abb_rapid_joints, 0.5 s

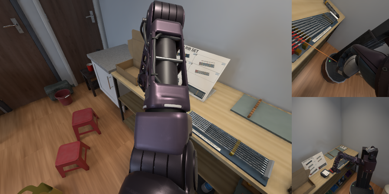R joints -20 127 -55 105 -33 58 -4, 129 -474 851, 0 0 -100, -82 58 0, 0, tips 15 35 90, 17 43 92, 5 37 55, -8 35 49, -18 35 44. Torso joints 602. Base. Head -72 42. Camera 75 -83 1330, 23 -70 -67, -95 -31 0
MoveAbsJ [-19.6,126.7,-54.9,105.4,-33.4,58.1,-3.8], vmax, fine, tool0;
g_MoveTo 0.0;
Set_thumb [14.9,34.8,90.1];
Set_index [16.6,43.3,91.6];
Set_middle [5.3,36.8,55.4];
Set_ring [-8.1,35.2,49.1];
Set_little [-18.1,34.7,44.1];
Set_torso [602.2];
Set_base [0.0,0.0,0.0];
Set_head [-72.0,42.1];

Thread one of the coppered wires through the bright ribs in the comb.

MoveAbsJ [-26.5,118.1,-48.6,101.2,-36.5,54.8,1.3], vmax, fine, tool0;
Set_thumb [15.5,38.5,88.2];
Set_index [17.0,40.6,90.0];
Set_middle [5.3,36.7,56.1];
Set_ring [-8.2,34.6,49.6];
Set_little [-17.7,33.9,44.7];
Set_base [0.1,0.1,0.0];
Set_head [-71.9,42.1];
